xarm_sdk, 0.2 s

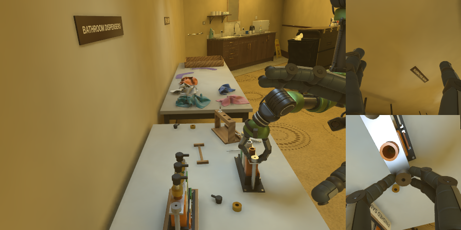R 424 -38 150, -2 0 -100, -96 29 2, 23, tips 0 -22 143, 12 18 146, -12 18 145. L 511 495 521, 96 28 -8, -25 64 -73, 126, tips 0 75 145, 12 -74 147, -12 -74 147. Base. Camera 626 767 653, 11 -92 -37, -99 -10 -7
right.set_servo_cartesian([424.4, -37.6, 149.6, 179.1, -0.4, -107.0])
right.set_gripper_position(154)
right.move_thumb(0.0, -21.7, 143.3)
right.move_index(11.5, 18.1, 145.7)
right.move_middle(-11.5, 18.5, 145.3)
left.set_servo_cartesian([511.3, 495.3, 521.2, -96.5, 43.1, -78.0])
left.set_gripper_position(850)
left.move_thumb(0.0, 75.2, 145.4)
left.move_index(11.5, -74.1, 146.5)
left.move_middle(-11.5, -74.1, 146.5)
base.move(0.0, 0.0, 0.0)

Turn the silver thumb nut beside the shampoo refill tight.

right.set_servo_cartesian([426.1, -36.6, 150.7, 180.0, 0.3, -74.8])
right.set_gripper_position(146)
right.move_thumb(0.0, -20.3, 143.0)
right.move_index(11.5, 17.0, 145.4)
right.move_middle(-11.5, 18.0, 145.1)
left.set_servo_cartesian([511.5, 495.4, 521.2, -96.7, 43.2, -78.1])
base.move(0.1, 0.1, 0.0)
